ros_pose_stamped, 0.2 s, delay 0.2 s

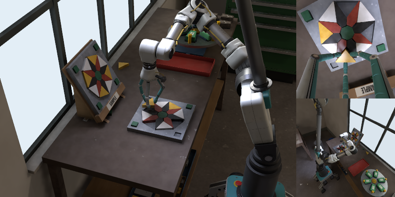R 563 -73 856, 0 0 -100, 87 49 0, 33, tips 0 -23 199, 20 11 199, -20 11 199. Base. Camera 278 1314 1974, 16 -77 -61, -98 -20 -1
pose: {position: {x: 0.5634, y: -0.0728, z: 0.8558}, orientation: {x: -0.503, y: -0.864, z: 0.002, w: 0.001}}
gripper: {position: 0.0331}
thumb: {thumb_x: 0.0000, thumb_y: -0.0231, thumb_z: 0.1989}
index: {index_x: 0.0201, index_y: 0.0114, index_z: 0.1993}
middle: {middle_x: -0.0197, middle_y: 0.0112, middle_z: 0.1994}
base: {forward: 0.0000, left: 0.0000, turn_left: 0.000}

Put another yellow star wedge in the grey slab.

pose: {position: {x: 0.5627, y: -0.0687, z: 0.8533}, orientation: {x: -0.501, y: -0.866, z: 0.000, w: 0.002}}
gripper: {position: 0.0183}
thumb: {thumb_x: 0.0000, thumb_y: -0.0166, thumb_z: 0.1968}
index: {index_x: 0.0109, index_y: 0.0062, index_z: 0.1963}
middle: {middle_x: -0.0104, middle_y: 0.0058, middle_z: 0.1963}
base: {forward: 0.0000, left: -0.0001, turn_left: 0.000}
